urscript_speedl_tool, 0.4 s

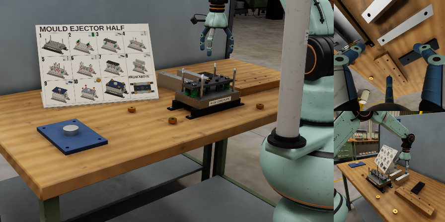R 201 309 1548, 1 100 -1, 38 1 93, 117, tips 0 -67 146, 58 33 147, -57 33 147. Base. Camera 1380, 1 35 94, 100 -4 0

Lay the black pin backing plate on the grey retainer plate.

speedl(in_tool([0.019, 0.254, 0.045, 0.01, 0.01, 0.47]), a=5)
rq_move(44)
set_thumb([0.000, 0.000, 0.000])
set_index([0.000, 0.000, 0.000])
set_middle([0.000, 0.000, 0.000])
set_base([0.000, 0.000, 0.000])
